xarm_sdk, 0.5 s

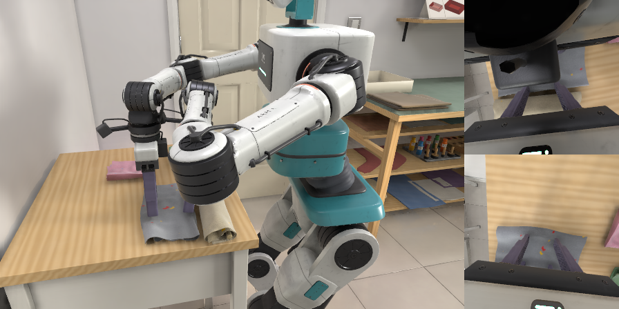R 426 135 829, 1 0 -100, 15 -99 0, 66. L 344 125 829, 17 3 -99, 15 -99 0, 65. Base. Camera 292 841 1270, -7 -91 -41, -100 8 0
right.set_servo_cartesian([426.3, 134.7, 828.9, -179.8, -0.4, 8.4])
right.set_gripper_position(436)
left.set_servo_cartesian([344.1, 125.2, 829.0, -179.9, -9.8, 8.4])
left.set_gripper_position(433)
base.move(0.0, 0.0, 0.0)

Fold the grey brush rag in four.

right.set_servo_cartesian([426.4, 135.1, 813.7, -179.8, -0.4, 8.4])
left.set_servo_cartesian([343.9, 124.9, 814.7, -180.0, -9.7, 8.4])
